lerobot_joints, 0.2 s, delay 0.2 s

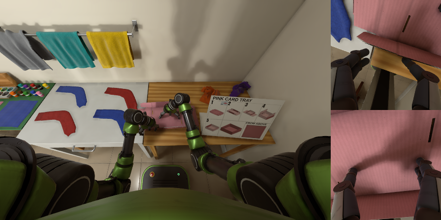R joints -15 12 97 38 -96 113, 517 -33 16, 1 -1 -100, 2 -100 1, 126, tips 0 -75 145, 12 74 147, -12 74 146. L joints -12 -8 129 31 -102 129, 382 113 59, -3 10 -99, 26 -96 -10, 73, tips 0 45 146, 12 -44 147, -12 -45 147. Torso joints 557. Base. Head 0 57. Camera 99 0 770, 54 0 -84, 0 -100 0
{"right_j1.pos": -15.2, "right_j2.pos": 12.5, "right_j3.pos": 96.9, "right_j4.pos": 38.4, "right_j5.pos": -96.2, "right_j6.pos": 112.7, "right_grip.pos": 100, "right_thumb_x.pos": 0.0, "right_thumb_y.pos": -75.3, "right_thumb_z.pos": 145.4, "right_index_x.pos": 11.5, "right_index_y.pos": 73.7, "right_index_z.pos": 146.6, "right_middle_x.pos": -11.5, "right_middle_y.pos": 73.8, "right_middle_z.pos": 146.3, "left_j1.pos": -12.1, "left_j2.pos": -8.1, "left_j3.pos": 129.4, "left_j4.pos": 30.6, "left_j5.pos": -102.1, "left_j6.pos": 129.3, "left_grip.pos": 58, "left_thumb_x.pos": 0.0, "left_thumb_y.pos": 45.3, "left_thumb_z.pos": 145.7, "left_index_x.pos": 11.5, "left_index_y.pos": -44.4, "left_index_z.pos": 146.8, "left_middle_x.pos": -11.5, "left_middle_y.pos": -44.9, "left_middle_z.pos": 146.6, "t1.pos": 557.4, "forward.pos": 0.0, "left.pos": 0.0, "turn_left.pos": 0.0, "pan.pos": 0.0, "tilt.pos": 57.4}

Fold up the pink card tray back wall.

{"right_j1.pos": -15.4, "right_j2.pos": 12.3, "right_j3.pos": 95.8, "right_j4.pos": 37.1, "right_j5.pos": -95.3, "right_j6.pos": 112.9, "right_grip.pos": 93, "right_thumb_x.pos": 0.0, "right_thumb_y.pos": -64.1, "right_thumb_z.pos": 150.4, "right_index_x.pos": 11.5, "right_index_y.pos": 69.5, "right_index_z.pos": 148.5, "right_middle_x.pos": -11.5, "right_middle_y.pos": 69.0, "right_middle_z.pos": 148.0, "left_j1.pos": -11.0, "left_j2.pos": -4.4, "left_j3.pos": 126.5, "left_j4.pos": 31.1, "left_j5.pos": -103.2, "left_j6.pos": 128.9, "left_grip.pos": 57, "left_thumb_x.pos": 0.0, "left_thumb_y.pos": 45.4, "left_thumb_z.pos": 145.7, "left_index_x.pos": 11.5, "left_index_y.pos": -44.4, "left_index_z.pos": 147.0, "left_middle_x.pos": -11.5, "left_middle_y.pos": -44.8, "left_middle_z.pos": 146.7, "t1.pos": 556.7, "forward.pos": 0.0, "left.pos": 0.0, "turn_left.pos": 0.0, "pan.pos": 0.0, "tilt.pos": 57.4}
